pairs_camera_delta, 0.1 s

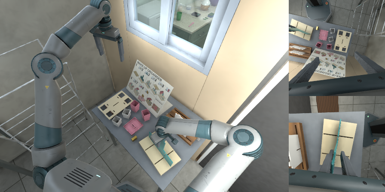R 100 301 959, 1 62 79, -83 44 -33, 27. L -186 -229 868, 1 62 78, -91 -32 27, 128. Base. Camera 1088, -2 -62 -79

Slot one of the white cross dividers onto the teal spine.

R: position x=-1 y=-27 z=-35 rotation rx=-0.1 ry=+0.1 rz=-0.1 | L: position x=+0 y=+0 z=+0 | base forward=+0 left=+0 turn_left=+0.0
